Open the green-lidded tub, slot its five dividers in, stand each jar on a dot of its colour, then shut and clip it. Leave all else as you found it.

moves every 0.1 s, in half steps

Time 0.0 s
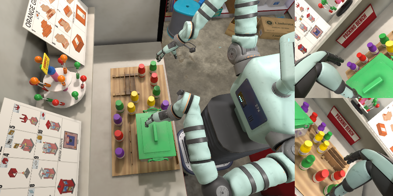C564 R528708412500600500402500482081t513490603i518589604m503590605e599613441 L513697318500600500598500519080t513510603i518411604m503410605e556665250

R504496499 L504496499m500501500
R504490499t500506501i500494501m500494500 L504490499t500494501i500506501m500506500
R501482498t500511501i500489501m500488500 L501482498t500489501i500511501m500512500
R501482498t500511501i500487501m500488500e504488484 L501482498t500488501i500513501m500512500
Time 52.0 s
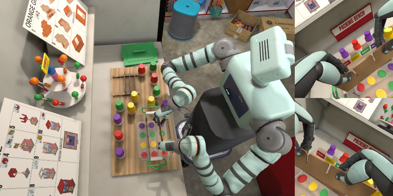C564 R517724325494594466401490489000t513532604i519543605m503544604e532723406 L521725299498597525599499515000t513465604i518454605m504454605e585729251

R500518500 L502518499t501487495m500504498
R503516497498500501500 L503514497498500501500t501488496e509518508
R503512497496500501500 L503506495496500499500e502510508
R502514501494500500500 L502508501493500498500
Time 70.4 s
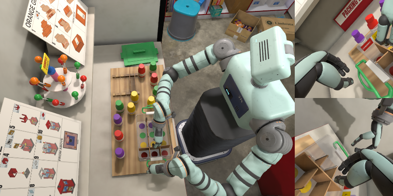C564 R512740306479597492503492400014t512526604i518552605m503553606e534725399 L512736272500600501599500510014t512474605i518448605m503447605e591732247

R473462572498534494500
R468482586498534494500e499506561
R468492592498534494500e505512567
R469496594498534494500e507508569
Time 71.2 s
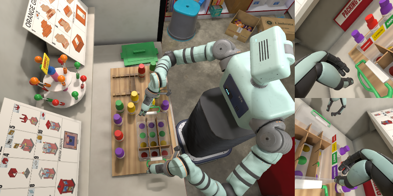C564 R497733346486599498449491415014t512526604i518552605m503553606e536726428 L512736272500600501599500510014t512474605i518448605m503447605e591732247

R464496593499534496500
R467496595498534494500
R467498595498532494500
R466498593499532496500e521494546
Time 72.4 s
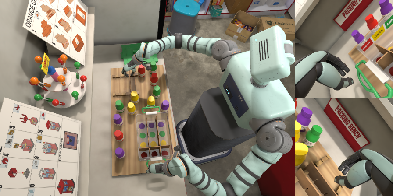C564 R475737404498600500404498473014t512526604i518552605m503553606e550722457 L512736273500600500599500510014t512474605i518448605m503447605e591732247

R495580518499528496500e515538487
R498552507501516498500e509526487
hold
hold
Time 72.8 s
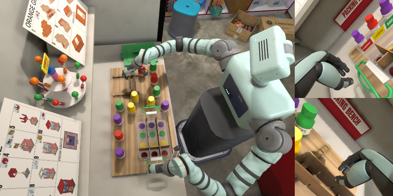C564 R474751408501600500401501490014t512526604i518552605m503553606e553727456 L511736273500600500599500510014t512474605i518448605m503447605e591732247

hold
hold
hold
R503496495
hold
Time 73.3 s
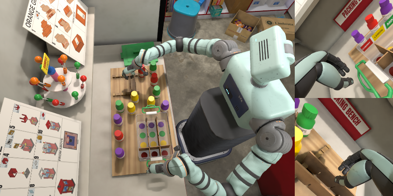C564 R474751408501600501401501490014t512526604i518552605m503553606e552727456 L512736273500600500599500510014t512474605i518448605m503447605e591732247

hold
hold
R504518501498500501500
R504538501
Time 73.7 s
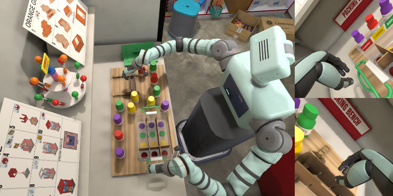C564 R474753408500600500401500489014t512526604i518552605m503553606e553728456 L512736273500600500599500510014t512474605i518448605m503447605e591732247

R504532501
R502516499
R502506499
hold
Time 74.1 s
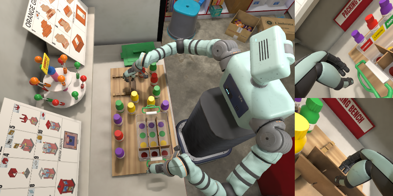C564 R474758408500600500401500489014t512526604i518552605m503553606e555731455 L512736273500600500599500510014t512474605i518448605m503447605e591732247

hold
hold
Rt501505500i500494500m500494500
hold
R502496499t500505500i500494500m500494500
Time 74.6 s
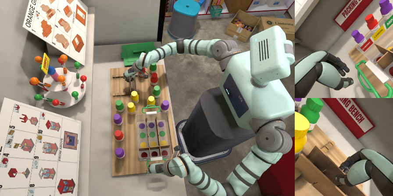C564 R474758408500600500401500489005t513530604i518547606m503548606e555731455 L512736273500600500599500510014t512474605i518448605m503447605e591732247

Rt500505500i500494499m500494499
Rt500504500m500494499
Rt500501500m500499500
Rt501506498i500497499m501499499
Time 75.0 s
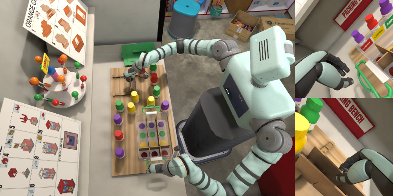C564 R474758408500600500401500489000t513531605i518544605m503544606e555731455 L512736273500600500599500510014t512474605i518448605m503447605e591732247

Rt501511496i499494498m501498498
Rt501513495i499493497m501496498
Ri499492497m500496498
R502484499i500491497m500495498
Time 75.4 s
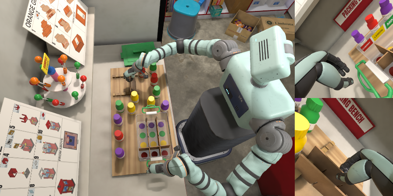C564 R474758408500600500401500489000t513533604i517544605m504545605e555731455 L512736273500600500599500510014t512474605i518448605m503447605e591732247

R502462499
R502436499500494500500
R502414499500484500500
R502402499498476499500
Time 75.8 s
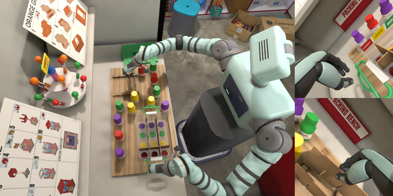C564 R474743408500600500402500481000t513533604i519543606m504544605e552725457 L512736273500600500599500510014t512474605i518448605m503447605e591732247

R504396499498472499500
R507402490499470498500
R511414474499468498500
R518434455498466499500e471476479
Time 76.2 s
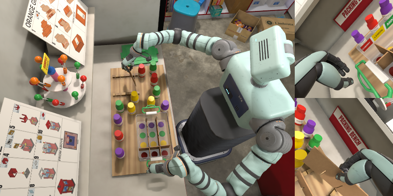C564 R476723404502600499409501458000t513533604i519543606m504544605e546713458 L512736273500600500599500510014t512474605i518448605m503447605e591732247

R526456438498466499500
R531476427497466497500
R535488417497466497500
R537494412499464498500e472510454
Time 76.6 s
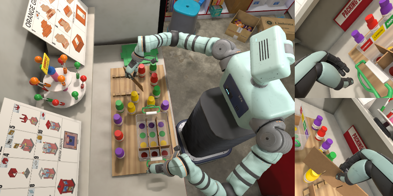C564 R482719389504600498421502438000t513533604i519543606m504544605e540711452 L512736273500600500599499510014t512474605i518448605m503447605e591732247

R539496410498464499500
R539498410498466499500
R537498410498466499500
R537496410497466497500e476510438
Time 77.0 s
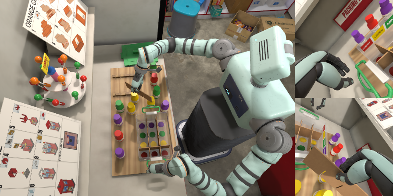C564 R491719366506600499444502417000t513533604i519543606m504544605e534713441 L512736273500600500599500510014t512474605i518448605m503447605e591732247

R537496412498466499500t502512496e476510432
R539498412498466499500e479506433
R537498412498466499500e482502430
R537496412498466499500e485502425
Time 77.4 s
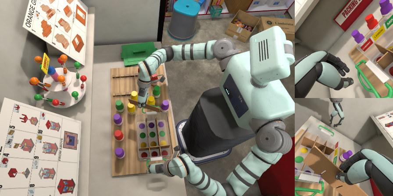C564 R499719346507600500468502405000t513533604i519543606m504544605e530714426 L511736272500600500599500510014t512474605i518448605m503447605e591732247

R537496412498466499500e488500422
R537496412498464499500e492498419
R537496412498464499500e495496418
R537504417498466499500e502498420
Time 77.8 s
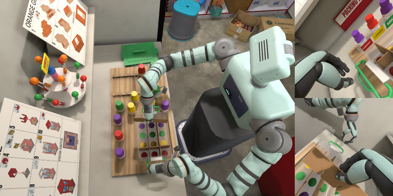C564 R507719326509600501495501400000t513533604i519543606m504544605e527713408 L512736272500600500599499510014t512474605i518448605m503447605e591732247

R533514426498466499500
R525516447498474499500
R512506478
hold
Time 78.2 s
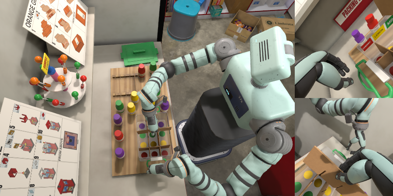C564 R511722316510600501510501400000t513533604i519543606m504544605e529713397 L512736272500600501599500510014t512474605i518448605m503447605e591732247

R501496504498500501500
hold
hold
hold
R503498503
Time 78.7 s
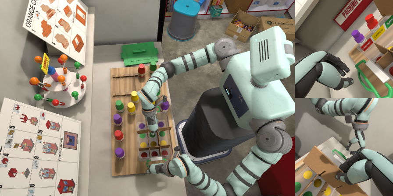C564 R511722317509600501510500400000t513533604i519543606m504544605e529713397 L512736272500600501599500510014t512474605i518448605m503447605e591732247

R502498506
hold
hold
hold
